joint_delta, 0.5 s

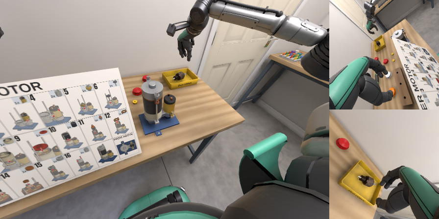R joints 125 60 -108 95 68 -72 31, 600 -356 200, 1 -33 -94, 100 0 1, 31, tips 15 24 124, 23 69 126, 7 69 125, -10 40 66, -21 39 60. L joints 107 51 -60 81 116 -99 -37, 495 212 338, 1 0 -100, -18 98 0, 41, tips 15 -19 124, 24 -75 126, 6 -75 126, -10 -40 66, -21 -39 59. Torso joints 232. Base. Camera 137 -33 421, 60 -30 -75, -39 -92 5

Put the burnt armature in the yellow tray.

R547686584563667459413501t501500500i500500500m500500500r500500500l500500500 L500500500499499500499499t500500500i500500500m500500500r500500500l499500500 B500500500
